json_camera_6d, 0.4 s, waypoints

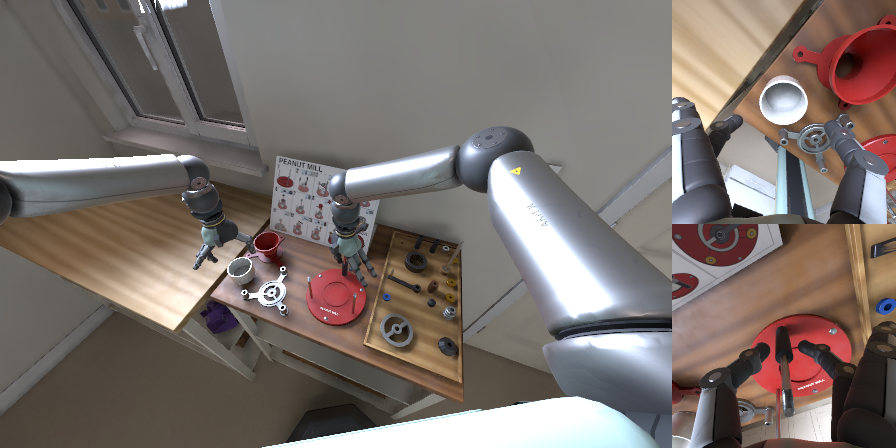R 32 132 744, 2 74 67, 74 44 -51, 32, tips 0 -26 145, 23 99 132, 0 24 147, -23 96 135. L -327 97 711, 1 70 72, 95 -22 21, 96, tips 0 58 145, 23 -99 132, 0 -56 146, -23 -102 129. Base. Camera 693, 0 -70 -71
{"right": {"position": [0.032, 0.132, 0.744], "rotation": [0.674, -0.510, 0.535, 0.739, 0.442, -0.509], "gripper": 0.032, "thumb": [0.000, -0.026, 0.145], "index": [0.023, 0.099, 0.132], "middle": [0.000, 0.024, 0.147], "ring": [-0.023, 0.096, 0.135]}, "left": {"position": [-0.327, 0.097, 0.711], "rotation": [-0.307, -0.680, 0.666, 0.952, -0.223, 0.211], "gripper": 0.096, "thumb": [0.000, 0.058, 0.145], "index": [0.023, -0.099, 0.132], "middle": [0.000, -0.056, 0.146], "ring": [-0.023, -0.102, 0.129]}, "base": [0.000, 0.000, 0.000]}

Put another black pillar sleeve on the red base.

{"right": {"position": [0.041, 0.060, 0.676], "rotation": [0.698, -0.494, 0.519, 0.716, 0.461, -0.524], "gripper": 0.032, "thumb": [0.000, -0.026, 0.144], "index": [0.023, 0.103, 0.128], "middle": [0.000, 0.024, 0.147], "ring": [-0.023, 0.100, 0.131]}, "left": {"position": [-0.327, 0.097, 0.711], "rotation": [-0.307, -0.680, 0.666, 0.952, -0.223, 0.211], "gripper": 0.096, "thumb": [0.000, 0.058, 0.145], "index": [0.023, -0.103, 0.129], "middle": [0.000, -0.056, 0.146], "ring": [-0.023, -0.103, 0.130]}, "base": [0.000, 0.000, 0.000]}
